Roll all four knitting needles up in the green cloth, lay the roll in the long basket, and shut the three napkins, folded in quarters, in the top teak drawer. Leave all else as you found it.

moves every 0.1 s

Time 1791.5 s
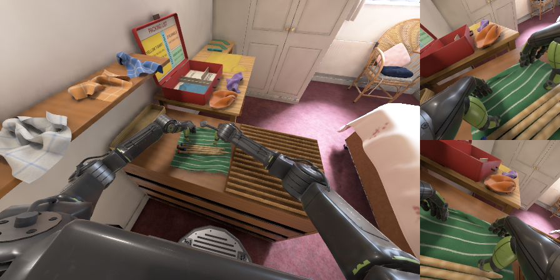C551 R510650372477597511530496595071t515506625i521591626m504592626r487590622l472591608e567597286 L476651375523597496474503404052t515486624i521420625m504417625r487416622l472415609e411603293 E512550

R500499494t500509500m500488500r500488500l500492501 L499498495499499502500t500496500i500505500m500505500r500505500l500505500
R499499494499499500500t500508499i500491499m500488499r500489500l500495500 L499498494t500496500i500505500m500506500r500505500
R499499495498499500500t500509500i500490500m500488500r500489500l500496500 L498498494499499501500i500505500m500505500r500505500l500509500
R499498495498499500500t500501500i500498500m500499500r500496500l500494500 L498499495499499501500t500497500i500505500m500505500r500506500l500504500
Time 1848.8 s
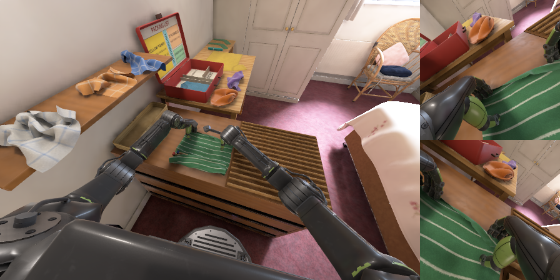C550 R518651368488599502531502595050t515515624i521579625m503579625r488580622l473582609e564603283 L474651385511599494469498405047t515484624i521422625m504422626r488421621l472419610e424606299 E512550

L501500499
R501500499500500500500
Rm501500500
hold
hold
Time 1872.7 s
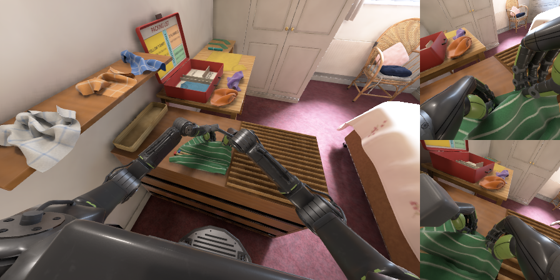C550 R516633354467594511532500595000t515546622i520558626m504555625r488551622l473553609e576610273 L503646367534593485459500409000t515453622i523445625m504449624r487451622l472449609e428611295 E512550

L499496499
L499493500
L499492500
L498491500
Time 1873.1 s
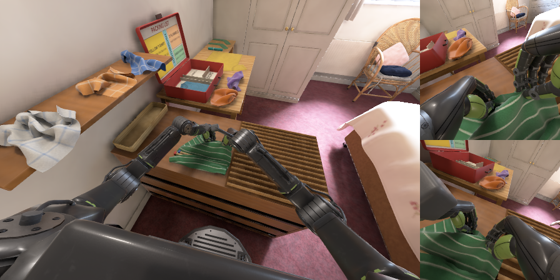C550 R516633354467594511532500595000t515546622i520558626m504555625r488551622l473553609e576610273 L502644367534593485459500409000t515453622i524446625m503448624r487451622l472450609e427611295 E512550

L498491500
L498491500
L498491499
L498492499
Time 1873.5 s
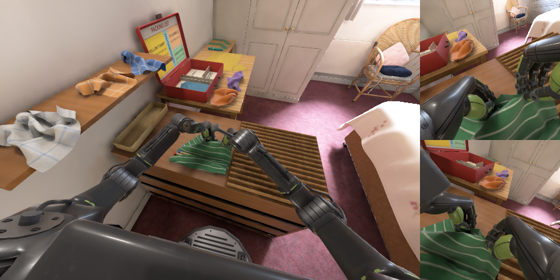C550 R516633354467594511532500595000t515546622i520558626m504555625r488551622l473553609e576610273 L501640368534593485459500409000t515452622i523446625m503448624r487451622l472450609e426610296 E512550

L499493500m501506497
L499495500
hold
hold
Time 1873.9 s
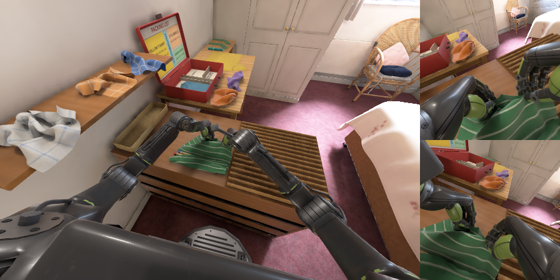C550 R516633354467594511532500595000t515546622i520558626m504555625r488551622l473553609e576610273 L501639368534593485459500409000t515452622i523446625m504448624r487451622l472450609e426609296 E512550

L501499499
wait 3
Rt502513494i501487495m500496498r500502500l500502500
Rt501498500i501496498m500502500r500507500l500506500
Rt500487503i501502500m500505501r500508499l500510500
Rt500486503i500504500m500506501r500508500l500506500
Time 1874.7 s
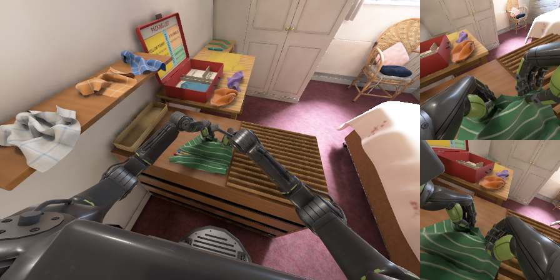C550 R516633354467594511532500595005t515539623i521559625m504559625r488558621l473561609e576610273 L501639368534593485459500409000t515452622i523446625m504448624r487451622l472450609e426610296 E512550

Rt500488502l500505500
Rt500496500i500502500l500502500
hold
Rt500497500i500503500m500503500r500504500l500504500
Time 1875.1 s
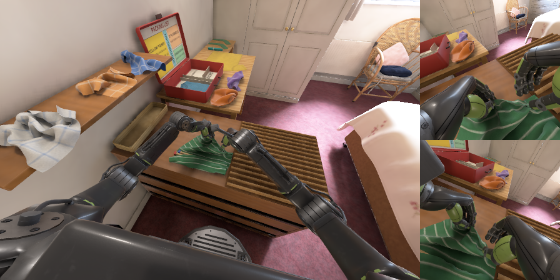C550 R516633354467594511532500595015t515532624i521562625m504562626r488562622l473564609e576610273 L501639368534593485459500409000t515452622i523446625m504448624r487451622l472450609e426610296 E512550

Rt500497500
hold
hold
Rt500496500i500504500m500504500r500504500l500503500
R501499500
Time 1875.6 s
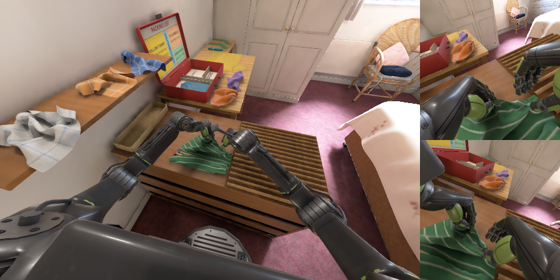C550 R516633354467594511532500595023t515528624i521566625m504566626r488567622l473568609e576610273 L501639368534593485459500409000t515452622i523446625m504448624r487451622l472450609e426610296 E512550

Rr500502500
hold
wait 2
R501497498r500501500l500501500 L499497499
R503495498t500499500i500501500m500501500 L498495499
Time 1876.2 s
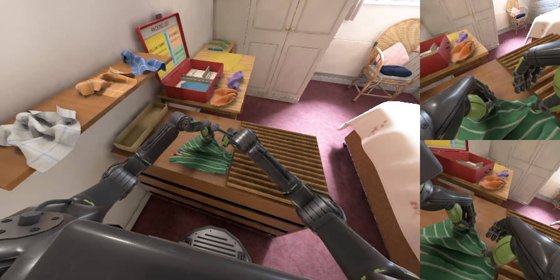C550 R516633354467594511532500595028t515525624i521568625m504568626r488569622l473570609e576610273 L501638368534593485459500409000t515452622i523446625m504448624r487451622l472450609e426609296 E512550

R504493498 L498493498500499500500
R505493498l500501500 L498493498
R505492497 L498493498
R505492497t500499500r500501500 L497492498500499500500
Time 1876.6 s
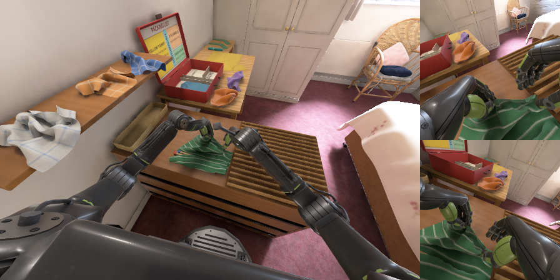C550 R518630353467594511532500595030t515525624i521569625m504569626r488570622l473572609e578609273 L500636367534593485460500408000t515452622i523446625m504448624r487451622l472450609e425609296 E512550

R504492498 L497492498
R504491498i500501500m500501500r500501500l499501500 L497492498500499500500
R504492498 L497492498500499500500
R504492498t500499500l500501500 L496492497500499500500
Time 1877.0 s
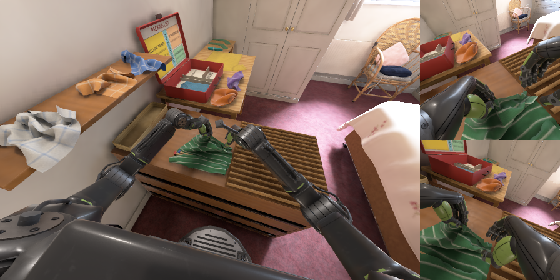C550 R520627353467594511532500595031t515524624i521570625m504570626r488571622l472572609e579608273 L498633367535593486461500408000t515452622i523446625m504448624r487451622l472450609e423608296 E512550

R502493498 L497491497500499500500
R502493499i500501500m500501500r500501500l500501500 L497491497500498500500
R502493499 L496491497500498501500
R502493498 L496491496
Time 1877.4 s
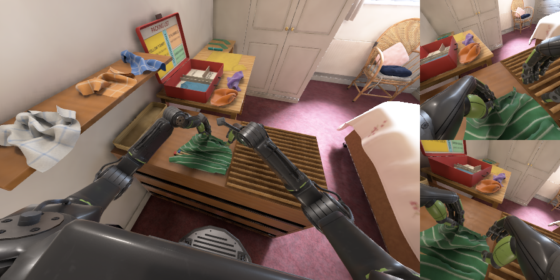C550 R521624352467594511532500595033t515523624i522571625m504571626r488571622l473573609e580607274 L496630366535593486464500407000t515452622i523446625m504448624r487451622l472450609e422608296 E512550

R501494498 L496490496501499501500
R501494499t500499501l500501500 L496490495501498501500
R501493499 L496491495500498501500
R501493499t500499500i499501500m500501500r500501500 L497491495500498501500
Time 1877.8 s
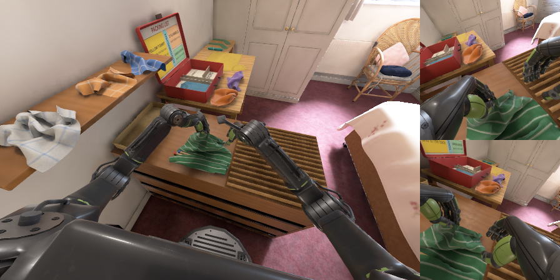C550 R521622352467594511532500595034t515522625i522571626m504571626r488572622l473574609e580607274 L494626365534593488466500406000t515452622i523446625m504448624r487451622l472450609e420607296 E512550

R501494499 L497491496500498501500
R501495499i500501500 L497492496500499501500
R501496499 L498493497500499501500
R501496499 L499495497
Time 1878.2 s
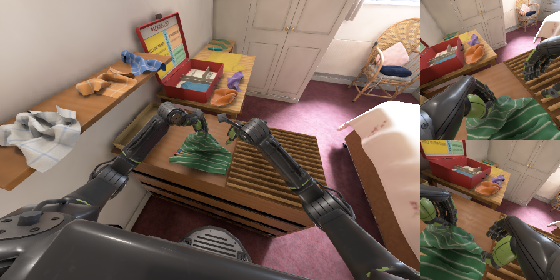C550 R521620352467594511532500595035t515522624i521572626m504572626r488573622l473574609e580606275 L493623363533594489468500405000t515452622i523446625m504448624r487451622l472450609e419607296 E512550

L499497498
hold
hold
hold
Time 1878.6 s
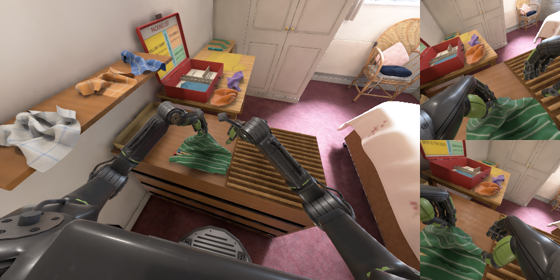C550 R521620352467594511532500595036t515522624i521572626m504572626r488573622l473574609e580606275 L493623363533594489468500405000t515452622i523446625m504448624r487451622l472450609e419607296 E512550

hold
hold
hold
hold
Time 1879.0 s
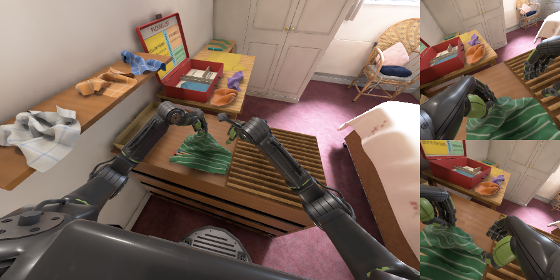C550 R521620352467594511532500595036t515522624i521572626m504572626r488573622l473574609e580606275 L493623363533594489468500405000t515452622i523446625m504448624r487451622l472450609e419607296 E512550

R499501500501500501500t500498500i500501500m500502500r500502500l500502500
R497503503501500503500t500497500i500503500m500503500r500503500l500503500
R495504505501500504500l500503500 L500498499500500499500
R494504505502500505500t501497500i500503500m500503500r500503500l500503500 L500498499500500498500
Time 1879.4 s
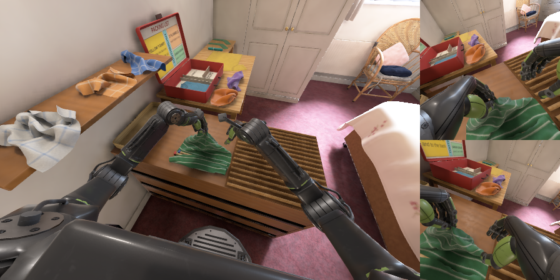C550 R520621354464593512532500595040t514519624i521575626m504575626r487575622l473577609e579607274 L493623363533594489468500405000t515452622i523446625m504448624r487451622l472450609e419607296 E512550

R494505506502500505500 L499498499500500498500
R494506506502500505500t500497500i500502500m500503500r500503500l500503500e499502498 L500497499500500498500
R493506506502500505500i500502500l500502500 L500497500499500498500
R493506506502500505500t500497500i500503500m500502500r500502500l500502500 L500498500499500498500
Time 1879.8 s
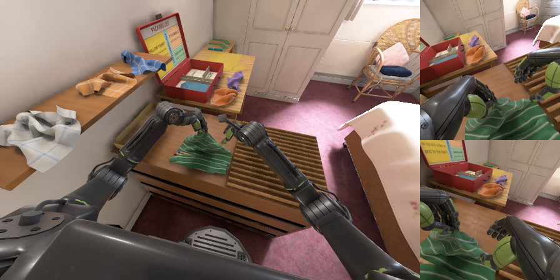C550 R517624357458589514532500595046t515516624i521577626m504578626r487578622l473580609e578608273 L492622363536592488468500405000t515452622i523446625m504448624r487451622l472450609e418607295 E512550

R492505506502500505500 L499498499499500498500
R492504505502500504500r500501500l500501500 L499498499499499498500
R492503504501500503500 L499498499500499497500
R492503504501500503500 L500498499500500497500
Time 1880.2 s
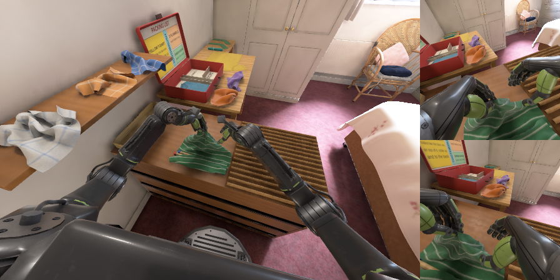C550 R513626359453587516532500595050t515515624i521579626m504579626r487579622l473581609e576610273 L492622363539591487469500405000t515452622i523446625m504448624r487451622l472450609e417607294 E512550

R490503504501500503500 L500498499499500498500
R490503504501500502500 L500498500499500498500
R490502504501500502500 L500498500
R491502503501500502500 L499498499500500499500
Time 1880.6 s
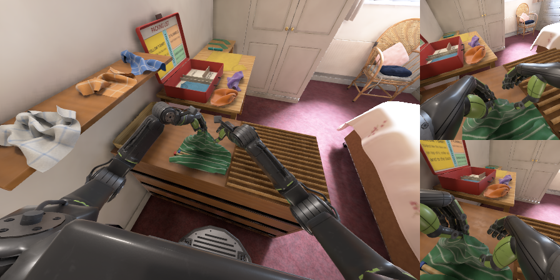C550 R508628362449584517531500595050t515515624i521579626m504579626r487580622l473582609e572610274 L492621363542590486469500405000t515452622i523446625m504448624r487451622l472450609e417607294 E512550

R491502503501500502500 L500497499500500498500
R492502503
R494501502501500501500 L500498499499500499500
R496500501
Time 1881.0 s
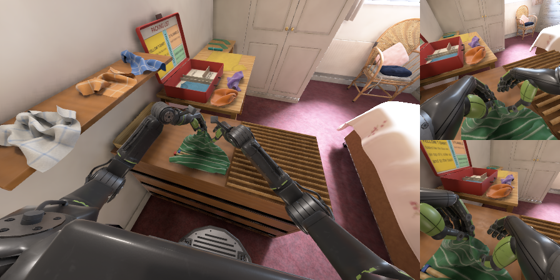C550 R504629364447583518531500595050t515515624i521579626m504579626r487580622l473582609e569611274 L492621363544588485469500405000t515452622i523446625m504448624r487451622l472450609e417608294 E512550

R498499500500500501500
hold
hold
hold
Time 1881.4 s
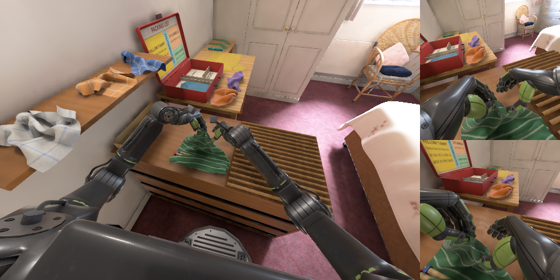C550 R504629364447583517531500595050t515515624i521579626m504579626r487580622l473582609e569611274 L492621363544588485469500405000t515452622i523446625m504448624r487451622l472450609e417607294 E512550

hold
hold
hold
hold
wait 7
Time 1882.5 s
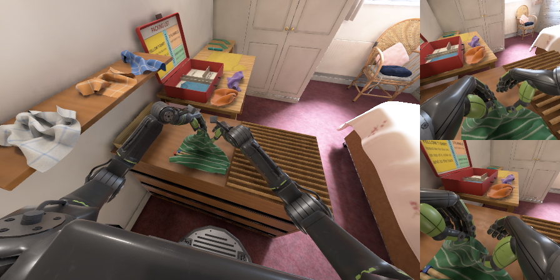C550 R504629364447583518531500595050t515515624i521579626m504579626r487580622l473582609e569611274 L492621363544588485469500405000t515452622i523446625m504448624r487451622l472450609e417607294 E512550

R500500499500497500500t500501500m500499499r500498500l500498500
R500501500500494499500i500499500r500495500l500495500
R501501500500491499500t500506500i500497500m501498500r500494500l500494500
R501502499500489498500t500503500i500496500m500498500r500499500l500499500
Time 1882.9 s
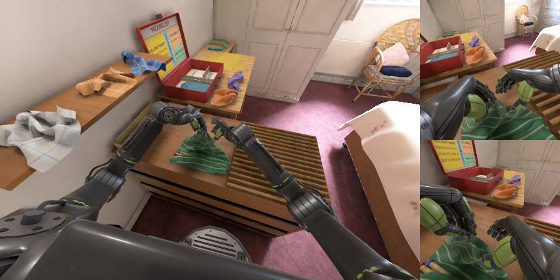C550 R504630364446584512521500598045t515518624i521577626m504577625r487575622l473576609e570609275 L492621363544588485469500405000t515452622i523446625m504448624r487451622l472450609e417607294 E512550

R501502500500488498500t500509499i500495499m500497500r500497500l500498500
R500501500500489499500t500501500i500498500r500501500l500501500
R499501499500489499500t500505500i500497500r500496500l500496500
R499501499500490499500t500499500i500501500r500498500l500498500
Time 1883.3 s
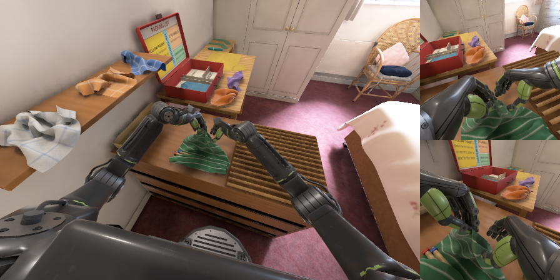C550 R503631364447585502504500600037t515523624i521573625m504575625r487573622l473575609e573606278 L492621363544588485469500405000t515452622i523446625m504448624r487451622l472450609e417607294 E512550

R499501499500491500500t500498500i500499500m500499500r500501500l499500500
R498500499500491500500t500499500m501500500r500499500l500499500
R497499499500491500500t500499500m500498500r500501500l500501500
R496499499500492500500m500501500r500498500l500499500
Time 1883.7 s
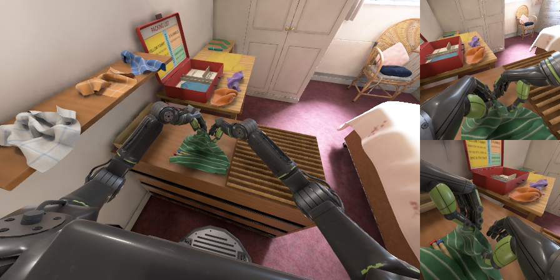C550 R502632363447585495490500600038t515521624i521573625m504574625r487573622l473575609e574604280 L492621363544588485469500405000t515452622i523446625m504448624r487451622l472450609e417607294 E512550

R495499499500493500500t500505500i500498500m500499500r500496500l500496500
R495499498501494500500t500502500m500497500r500499500l500499500e500494506
R496500498501495500500t500506499i500496500m500497500r500497500l500497500
R498499499500496500500t500499500i500499500r500502500l500502500
